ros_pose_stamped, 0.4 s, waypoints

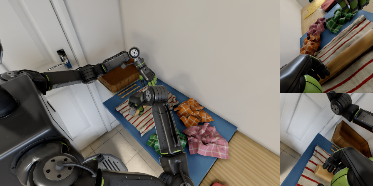R 394 -70 116, 0 4 -100, 0 100 4, 34, tips 15 22 124, 21 72 125, 4 72 125, -13 72 122, -28 74 109. L 580 55 70, 4 0 -100, -3 100 0, 36, tips 15 -22 124, 21 -72 125, 4 -73 125, -12 -73 121, -28 -74 109. Base. Camera 150 -405 669, 44 54 -72, 75 -66 -4
right_pose: {position: {x: 0.3939, y: -0.0699, z: 0.1158}, orientation: {x: 0.001, y: 1.000, z: 0.019, w: 0.001}}
right_gripper: {position: 0.0343}
right_thumb: {thumb_x: 0.0150, thumb_y: 0.0224, thumb_z: 0.1241}
right_index: {index_x: 0.0211, index_y: 0.0717, index_z: 0.1253}
right_middle: {middle_x: 0.0039, middle_y: 0.0718, middle_z: 0.1249}
right_ring: {ring_x: -0.0127, ring_y: 0.0716, ring_z: 0.1217}
right_little: {little_x: -0.0276, little_y: 0.0739, little_z: 0.1088}
left_pose: {position: {x: 0.5802, y: 0.0547, z: 0.0696}, orientation: {x: -0.016, y: 1.000, z: 0.001, w: 0.019}}
left_gripper: {position: 0.0356}
left_thumb: {thumb_x: 0.0152, thumb_y: -0.0219, thumb_z: 0.1244}
left_index: {index_x: 0.0208, index_y: -0.0721, index_z: 0.1252}
left_middle: {middle_x: 0.0042, middle_y: -0.0728, middle_z: 0.1253}
left_ring: {ring_x: -0.0122, ring_y: -0.0725, ring_z: 0.1212}
left_little: {little_x: -0.0276, little_y: -0.0740, little_z: 0.1091}
base: {forward: 0.0000, left: 0.0000, turn_left: 0.000}

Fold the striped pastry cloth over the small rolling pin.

right_pose: {position: {x: 0.4052, y: -0.0160, z: 0.1060}, orientation: {x: -0.010, y: 1.000, z: 0.009, w: 0.003}}
right_thumb: {thumb_x: 0.0149, thumb_y: 0.0225, thumb_z: 0.1242}
right_index: {index_x: 0.0211, index_y: 0.0718, index_z: 0.1252}
right_middle: {middle_x: 0.0040, middle_y: 0.0718, middle_z: 0.1248}
right_ring: {ring_x: -0.0127, ring_y: 0.0715, ring_z: 0.1218}
right_little: {little_x: -0.0275, little_y: 0.0737, little_z: 0.1088}
left_pose: {position: {x: 0.5976, y: 0.0676, z: 0.0619}, orientation: {x: -0.016, y: 1.000, z: 0.001, w: 0.012}}
left_gripper: {position: 0.0337}
left_thumb: {thumb_x: 0.0148, thumb_y: -0.0223, thumb_z: 0.1244}
left_index: {index_x: 0.0208, index_y: -0.0707, index_z: 0.1253}
left_middle: {middle_x: 0.0042, middle_y: -0.0712, middle_z: 0.1253}
left_ring: {ring_x: -0.0122, ring_y: -0.0720, ring_z: 0.1211}
left_little: {little_x: -0.0275, little_y: -0.0736, little_z: 0.1091}
base: {forward: -0.0001, left: 0.0002, turn_left: 0.000}
